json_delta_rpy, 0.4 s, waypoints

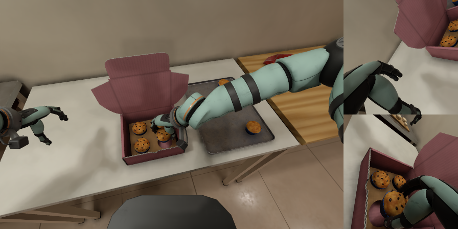R 370 30 91, 0 0 -100, 48 88 0, 51, tips 12 6 105, 20 69 105, 5 70 105. L 337 345 174, 0 0 -100, -99 13 0, 70, tips 13 2 104, 18 -80 105, 4 -81 105. Base. Head 0 50. Camera 104 2 570, 59 0 -81, 0 -100 0

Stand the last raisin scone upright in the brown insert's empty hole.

{"right": {"position": {"x": 0.0, "y": -1.0, "z": -43.6}, "rotation": {"roll": 0.1, "pitch": -0.1, "yaw": 0.0}, "grip": 0.44, "thumb": {"thumb_x": 0.0, "thumb_y": 2.1, "thumb_z": 0.0}, "index": {"index_x": -0.2, "index_y": -1.7, "index_z": -0.1}, "middle": {"middle_x": 0.0, "middle_y": -2.0, "middle_z": 0.0}}, "left": {"position": {"x": 0.2, "y": -0.3, "z": 0.0}, "rotation": {"roll": 0.1, "pitch": 0.0, "yaw": 0.0}, "thumb": {"thumb_x": 0.0, "thumb_y": 0.1, "thumb_z": 0.0}, "index": {"index_x": 0.1, "index_y": 0.0, "index_z": 0.0}, "middle": {"middle_x": 0.0, "middle_y": -0.2, "middle_z": 0.0}}, "base": {"forward": 0.1, "left": -0.1, "turn_left": 0.0}}
